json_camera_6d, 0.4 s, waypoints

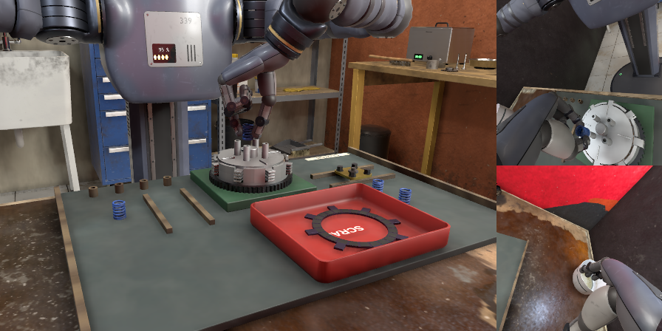R -341 -190 469, -2 95 31, 1 31 -95, 96, tips 15 -12 123, 21 106 124, 4 106 125, -13 107 122, -28 104 102. L -2 -58 663, -1 95 31, 95 11 -29, 5, tips 15 -31 124, 16 -59 125, 7 -45 63, -10 -42 56, -22 -41 51. Camera 268, 2 -95 -31
{"right": {"position": [-0.341, -0.190, 0.469], "rotation": [1.000, 0.011, 0.016, 0.011, 0.310, -0.951], "gripper": 0.096, "thumb": [0.015, -0.012, 0.123], "index": [0.021, 0.106, 0.124], "middle": [0.004, 0.106, 0.125], "ring": [-0.013, 0.107, 0.122], "little": [-0.028, 0.104, 0.102]}, "left": {"position": [-0.002, -0.058, 0.663], "rotation": [0.309, -0.291, 0.905, 0.951, 0.106, -0.291], "gripper": 0.005, "thumb": [0.015, -0.031, 0.124], "index": [0.016, -0.059, 0.125], "middle": [0.007, -0.045, 0.063], "ring": [-0.010, -0.042, 0.056], "little": [-0.022, -0.041, 0.051]}}

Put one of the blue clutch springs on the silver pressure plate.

{"right": {"position": [-0.341, -0.190, 0.470], "rotation": [1.000, 0.011, 0.016, 0.011, 0.310, -0.951], "gripper": 0.096, "thumb": [0.015, -0.012, 0.123], "index": [0.021, 0.106, 0.124], "middle": [0.004, 0.106, 0.125], "ring": [-0.013, 0.107, 0.122], "little": [-0.028, 0.104, 0.102]}, "left": {"position": [-0.003, -0.051, 0.664], "rotation": [0.309, -0.281, 0.908, 0.951, 0.117, -0.287], "gripper": 0.000, "thumb": [0.016, -0.040, 0.122], "index": [0.018, -0.051, 0.123], "middle": [0.007, -0.045, 0.063], "ring": [-0.010, -0.042, 0.056], "little": [-0.021, -0.041, 0.051]}}
